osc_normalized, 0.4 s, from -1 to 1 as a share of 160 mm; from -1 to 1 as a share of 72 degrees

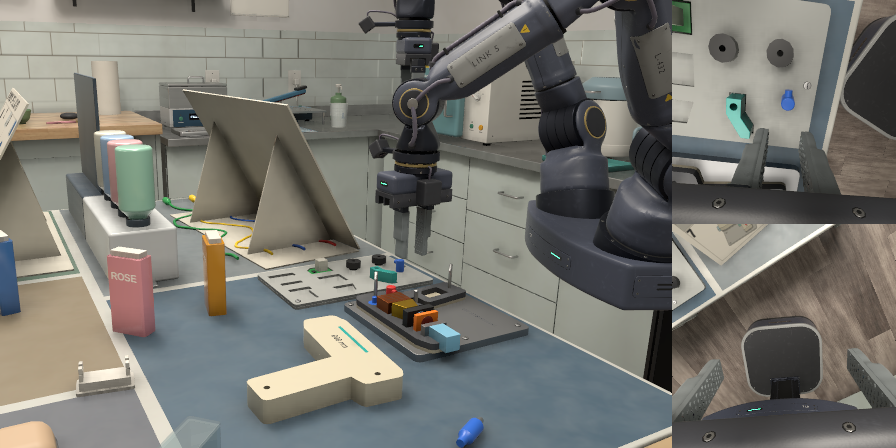R 444 -43 1102, 0 0 -100, 0 -100 0, 110. L 479 226 904, 0 0 -100, -89 -46 0, 27. Base. Camera 652 1169 1195, -6 -96 -26, -100 5 2

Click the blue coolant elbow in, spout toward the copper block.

[0.000, 0.000, 0.000, 0.000, 0.000, 0.000, -1.00, 0.025, -0.036, -0.004, -0.001, 0.001, 0.007, 0.51, 0.000, 0.000, 0.000]
